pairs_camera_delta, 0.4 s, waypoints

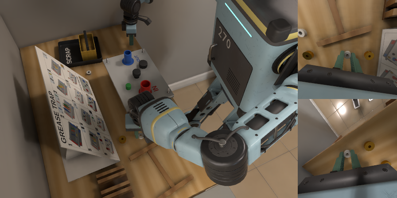R -91 -301 1226, -4 58 81, 6 81 -58, 20. L -30 139 912, -4 58 81, -100 2 -7, 20. Base. Camera 1705, 5 -58 -81

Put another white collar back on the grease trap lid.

R: position x=+27 y=+8 z=-100 rotation rx=+1.4 ry=-19.4 rz=-26.6 grip=-3 | L: position x=-9 y=-66 z=-56 rotation rx=+0.8 ry=-10.8 rz=-14.7 grip=-4 | base forward=+0 left=+0 turn_left=+0.0
